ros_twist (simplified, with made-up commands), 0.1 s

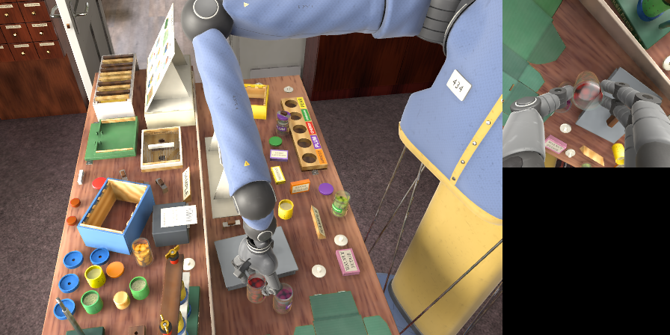R 609 -46 906, 1 -1 -100, 39 -92 1, 44, tips 0 -32 176, 15 34 178, -15 34 178. Base. Camera 856 488 1956, -27 -64 -72, -92 39 0

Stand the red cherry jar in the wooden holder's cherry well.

twist: {linear: {x: -0.126, y: -0.187, z: 0.058}, angular: {x: -0.02, y: -0.01, z: -0.22}}
gripper: {position: 0.029}
thumb: {thumb_x: 0.000, thumb_y: 0.000, thumb_z: 0.000}
index: {index_x: 0.000, index_y: 0.000, index_z: 0.000}
middle: {middle_x: 0.000, middle_y: 0.000, middle_z: 0.000}
cmd_vel: {linear: {x: 0.000, y: 0.000}, angular: {z: 0.00}}
